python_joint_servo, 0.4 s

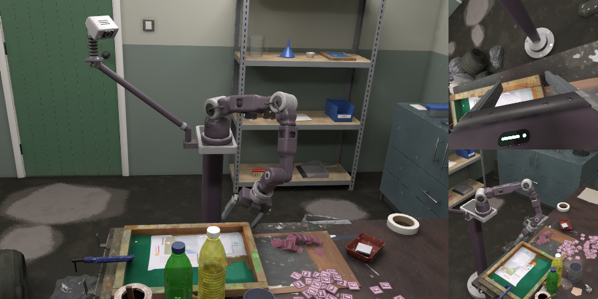R joints -38 69 -19 93 13 49 19, 412 59 44, -38 -33 -86, 0 93 -36, 108. Camera 1698 -178 852, -92 12 -38, 12 99 4
arm.servo_j([-0.659, 1.212, -0.328, 1.626, 0.231, 0.861, 0.334])
arm.gripper.move(0.108)

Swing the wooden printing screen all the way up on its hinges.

arm.servo_j([-0.657, 1.222, -0.326, 1.623, 0.233, 0.851, 0.335])
